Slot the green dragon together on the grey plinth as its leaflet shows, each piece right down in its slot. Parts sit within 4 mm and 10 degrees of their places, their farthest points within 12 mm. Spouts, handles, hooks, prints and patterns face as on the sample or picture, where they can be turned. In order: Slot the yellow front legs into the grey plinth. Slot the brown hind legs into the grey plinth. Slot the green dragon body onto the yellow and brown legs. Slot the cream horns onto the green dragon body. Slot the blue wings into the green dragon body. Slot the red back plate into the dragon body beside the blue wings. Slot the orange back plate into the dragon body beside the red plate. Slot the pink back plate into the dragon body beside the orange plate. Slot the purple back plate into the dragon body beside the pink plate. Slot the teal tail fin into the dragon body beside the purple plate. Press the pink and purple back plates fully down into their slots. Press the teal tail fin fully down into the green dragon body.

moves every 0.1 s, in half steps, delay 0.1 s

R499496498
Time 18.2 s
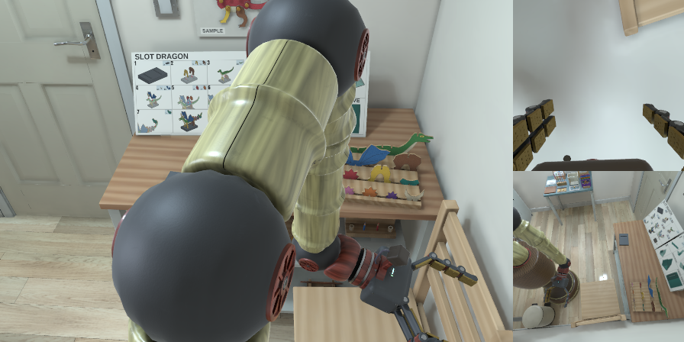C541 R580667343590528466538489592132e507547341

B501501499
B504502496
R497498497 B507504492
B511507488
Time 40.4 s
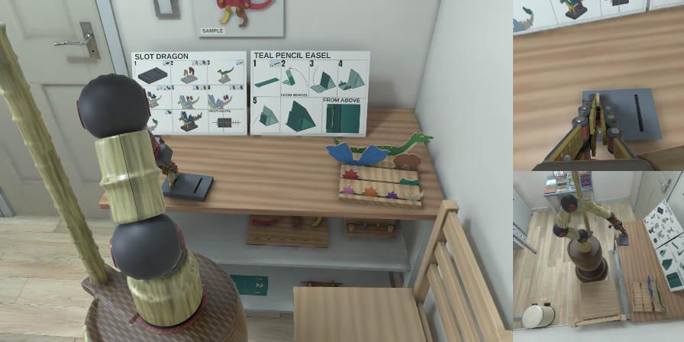C541 R421720507512583554597501477003e437594394

R500500494498500501500
R499500498494500502500
R501502502490500503500
R501504504492500502500
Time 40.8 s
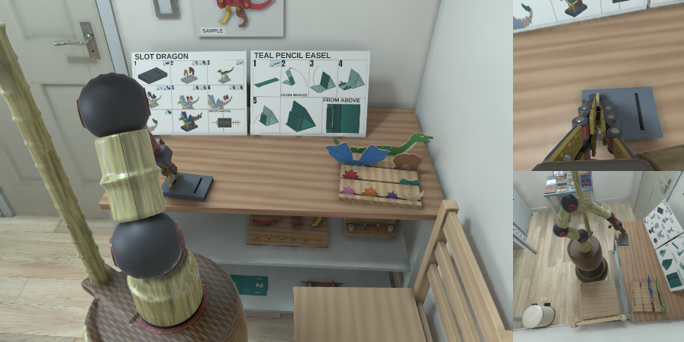C541 R421720506512584553597501477003e437594395

R501506502496500501500
R502508499
R502510499
R502510499500500500500
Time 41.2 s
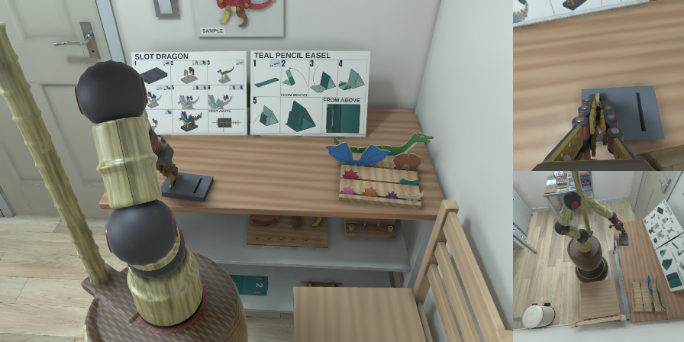C541 R421722507511586549597501477003e435592400

hold
R501508498
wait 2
R501504498
R501500498500500500510
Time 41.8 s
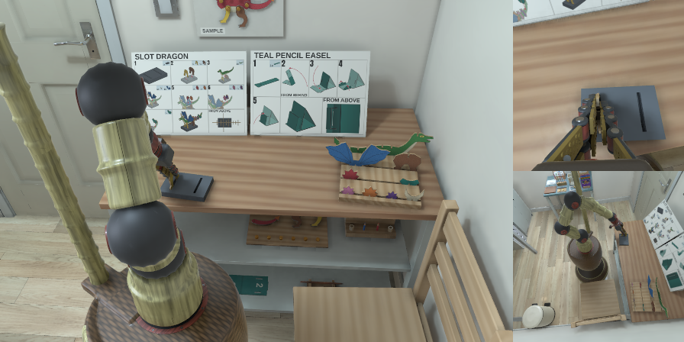C541 R421723507511586550597501477003e435592400

R501500498500500500504
hold
hold
hold
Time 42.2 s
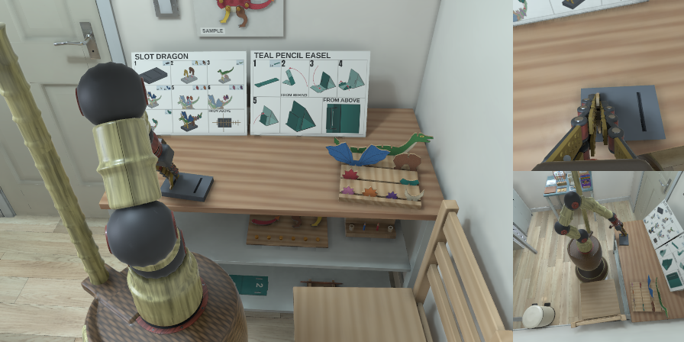C541 R422723507511586549597501477008e435592400

R499494498
hold
hold
hold
R501486498
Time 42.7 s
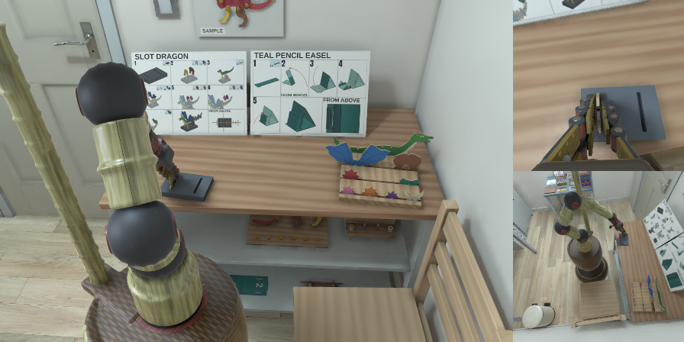C541 R421723507511586549597501477010e435592400

R501472498
R502452499
R508436500500502500518
R534426501500508500500
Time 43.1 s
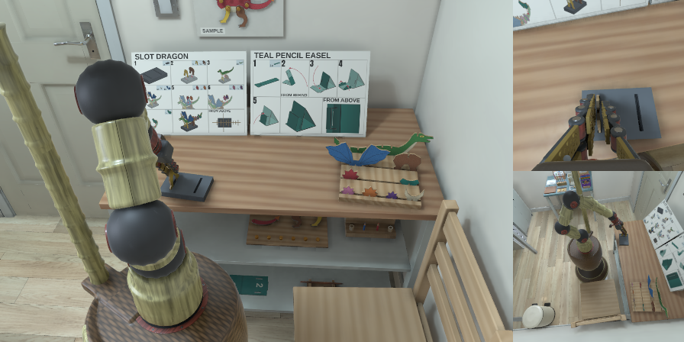C541 R422718507511586550597501477010e436590398

R562426499498516501500
R586434502498522501500
R601450504496524499500
R609464504494526500500
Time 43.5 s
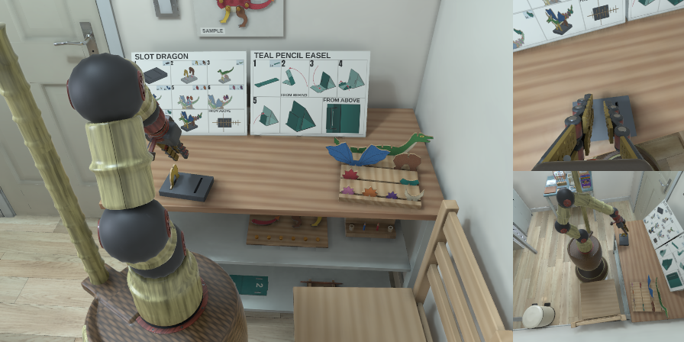C541 R433703508515587548595502468021e437584390

R611472504494528502500
R615480502494528502500
R617486502492528502500
R617488502492528502500
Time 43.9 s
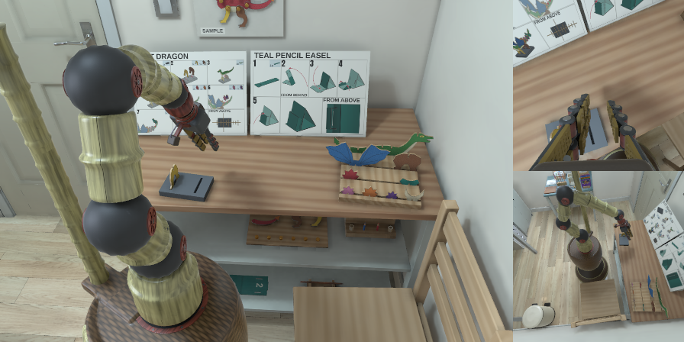C541 R456698509521589540587502451028e436581393

R615492502492528502500
R615494502494528502500
R617496502494528502500
R617498502494528502500
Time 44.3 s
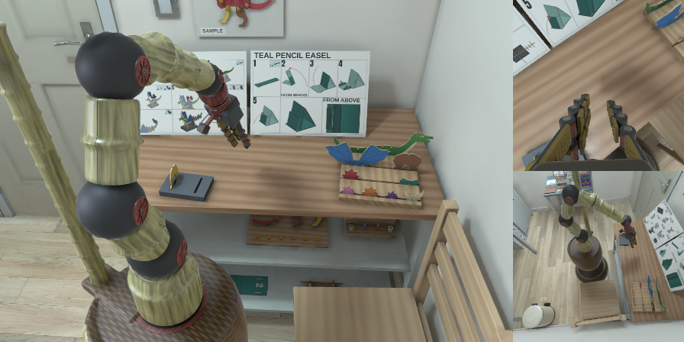C541 R480696510525592531576501435028e438580402

R617500502496528501500
R617500502498530501500
R615502502500530500500
R615504502499528498500
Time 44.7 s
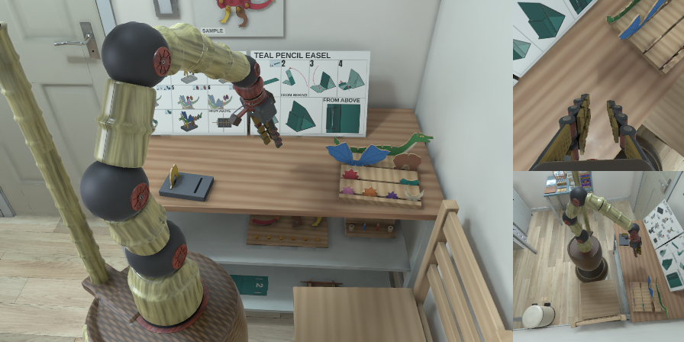C541 R508697512528594522559501419028e448582416

R617504502499528496500
R617504502500528494500
R617504502502528493500
R615504502504528491500
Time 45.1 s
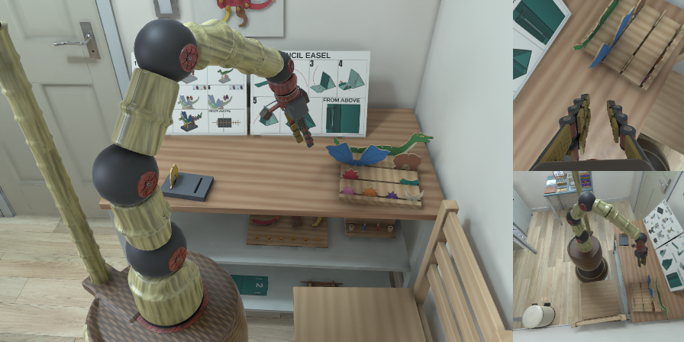C541 R529698513532594516544500410028e455585424

R615504502503528489500
R615504502503528489500
R618504504503526489500
R615504502502526487500
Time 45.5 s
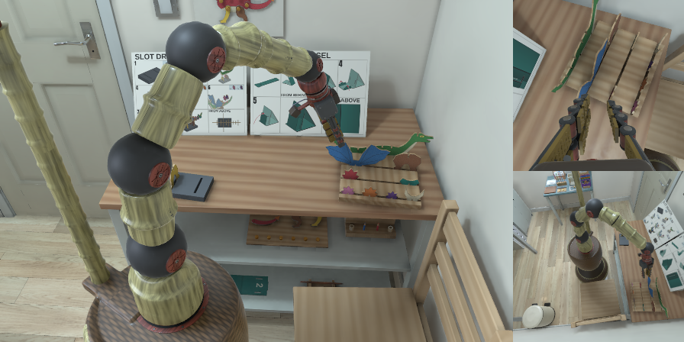C541 R557699514540591510523500403028e470592435

R613504503502526487500
R607504503501526489500
R602506502501524489500
R596508502502522491500
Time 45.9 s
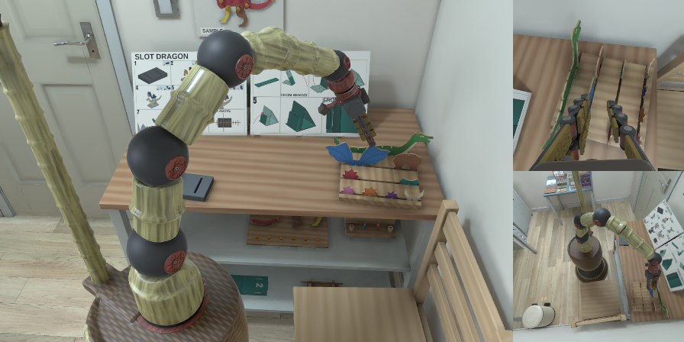C541 R577700515546589503506500400028e479599441

R592508501500522492500
R586510502500520494500
R578512503500518494500
R565514500501516496500
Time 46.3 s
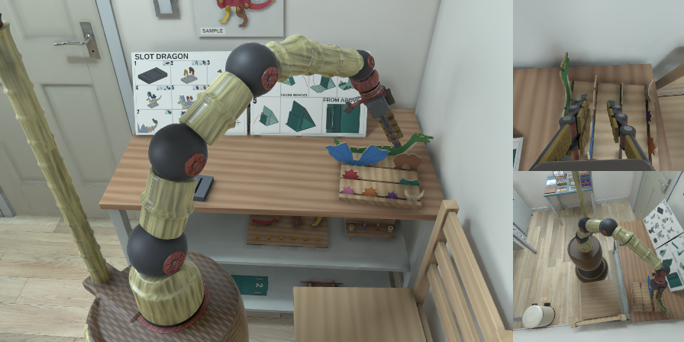C541 R597703516550587495491500400028e491609449

R550518500499514496500
R529518500
R513514501
R501504498501500498500
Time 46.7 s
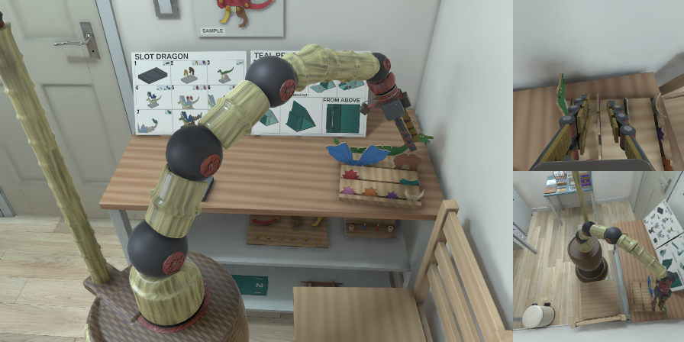C541 R608707516550586490481500402028e499618454

R498498499
hold
hold
hold
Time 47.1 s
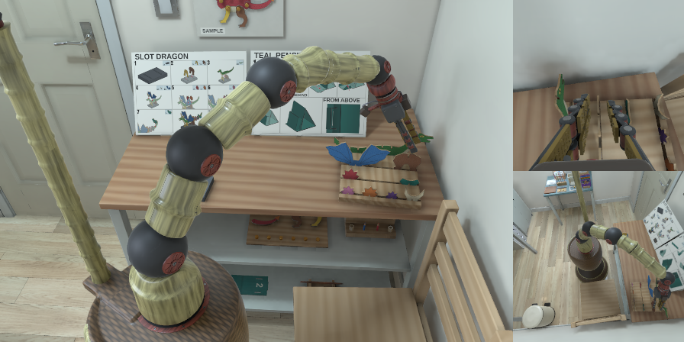C541 R609708516551586490481500402028e499618454

hold
hold
R496496499
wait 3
R498506499
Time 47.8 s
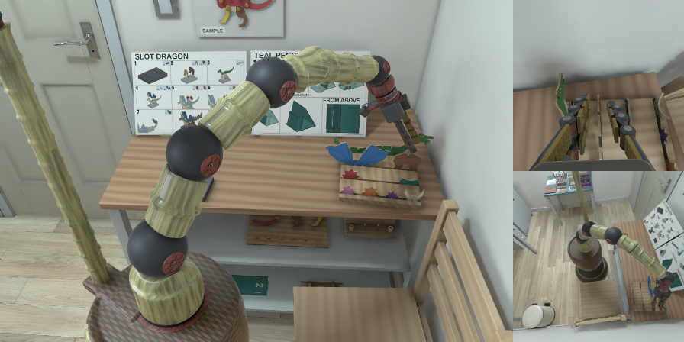C541 R608708516551586490481500402028e499618454

R498518499
R498538499
R498550499
R496552499
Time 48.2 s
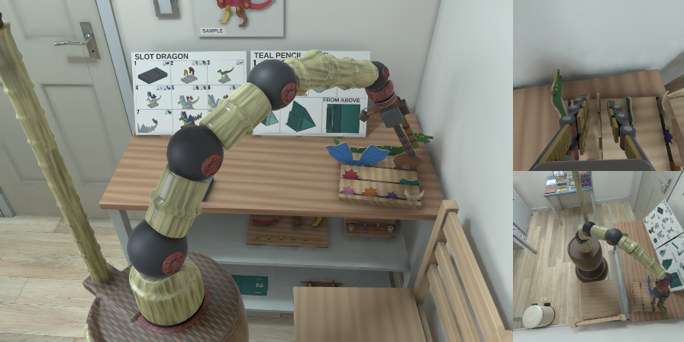C541 R608714516551586490481500402028e500620455

R496540499500500500472
R498524499
R498512499
R498504499
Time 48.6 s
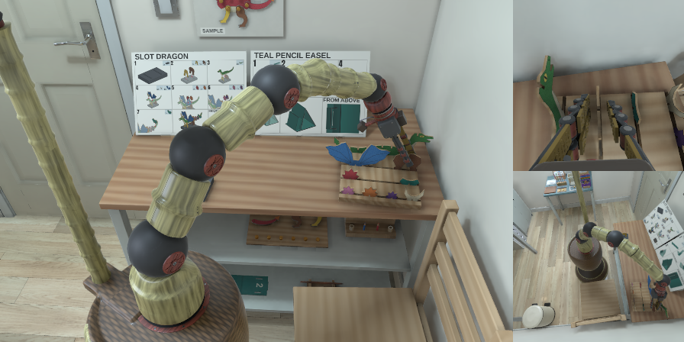C541 R608722517551586490481500402027e501624456

hold
hold
hold
hold
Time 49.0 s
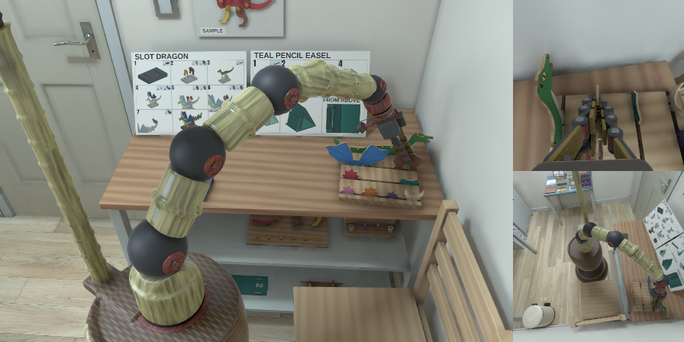C541 R608723517551586490481500402004e501624456

R499486498
R498474499
R498456499
R493440498
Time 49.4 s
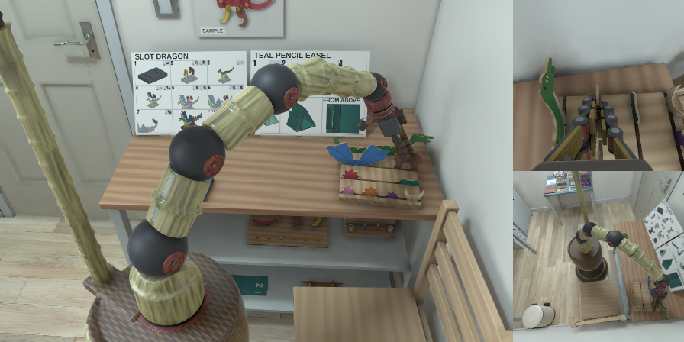C541 R608720516551586490481500402003e501623456

R482420497500496500500
R465408495501492502500
R442412494501486502500
R419428494499478502500
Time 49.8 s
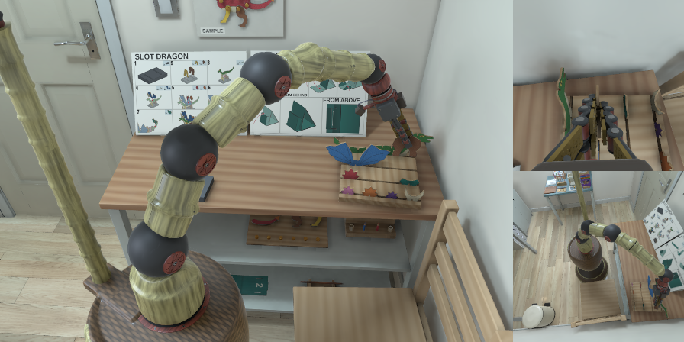C541 R603704516551586493485501401003e496615452

R400458491499474504500
R391478492500472508500
R387498491499472511500
R387504491499472511500
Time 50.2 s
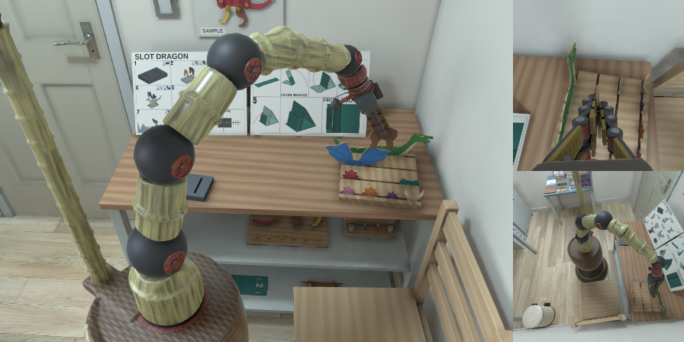C541 R582696514549587503505500400003e481600442

R387508489497470511500
R387506489498470513500
R387506489498470513500
R387506489497470511500
